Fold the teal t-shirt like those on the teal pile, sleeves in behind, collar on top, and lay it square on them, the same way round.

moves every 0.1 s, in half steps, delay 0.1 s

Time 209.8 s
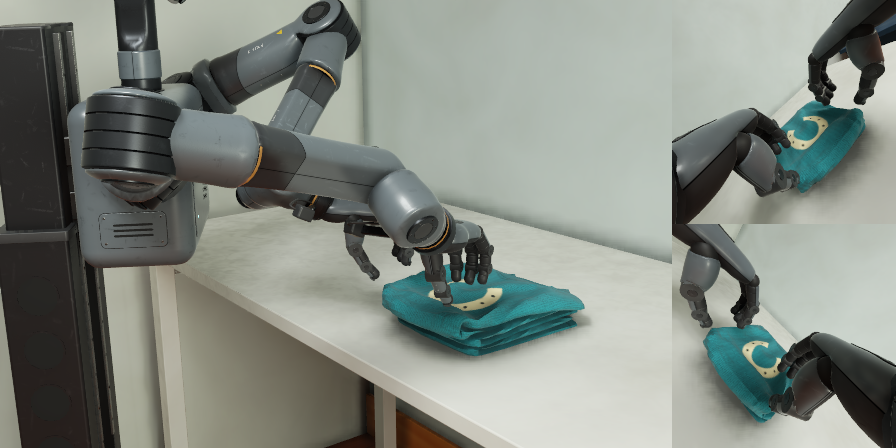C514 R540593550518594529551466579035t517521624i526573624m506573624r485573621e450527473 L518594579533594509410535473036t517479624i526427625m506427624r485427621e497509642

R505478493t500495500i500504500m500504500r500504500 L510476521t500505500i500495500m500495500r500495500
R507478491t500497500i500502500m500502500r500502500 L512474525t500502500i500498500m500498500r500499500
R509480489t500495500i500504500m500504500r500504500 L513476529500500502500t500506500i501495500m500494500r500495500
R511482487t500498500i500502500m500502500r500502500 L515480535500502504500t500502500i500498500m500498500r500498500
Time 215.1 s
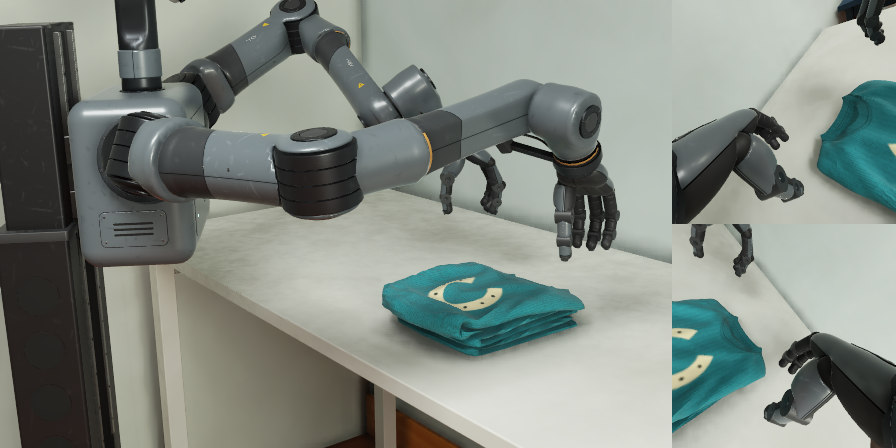C514 R584584560497600497556504583056t517509624i527581625m506582625r484582621e496542498 L556585624495600499402495483059t517491624i527415625m506417625r484416621e482507692

R500520546498498500500i500496500m500496500r500496500 L517522464500492502500t500492500m500505500r500505500
R500524544496498502500t500506500i500495500m500495500r500495500e516502525 L517526466498494502500t500490500i499506500m500505500r500505500
R500528540496498502500i500496500m500496500r500495500 L515528470498494502500t500497500i500505500m500505500r500505500
R500530538496498502500t500504500i500496500m500496500 L515530472498494504500t500496500i499506500m500504500r500505500
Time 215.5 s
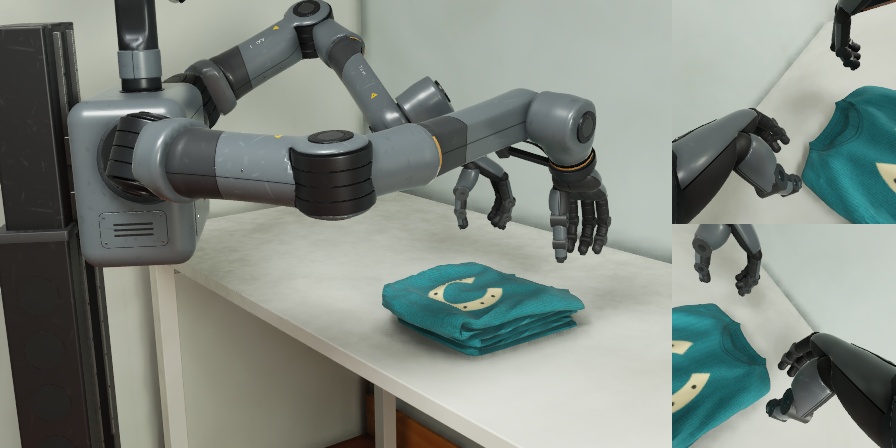C514 R585589570496600494554507584045t517515624i526576625m506576625r485576621e500544504 L560590616493600499403493478045t517483624i526421625m506423625r485422621e489509683

R497532534t500504500m500498500 L514528475498494504500t500498499i500503499m500501499r500504500
R497530532496500500500t500504499i500497499 L512528477498494504500t501487498i499507499m500503499
R497528528496500502500t500511498i499494499m500496499 L510524479t500499500i500502500m500501500
R496524524t499501500i500501500m500499500 L510522481500498502500t500493499i500505500m500503500
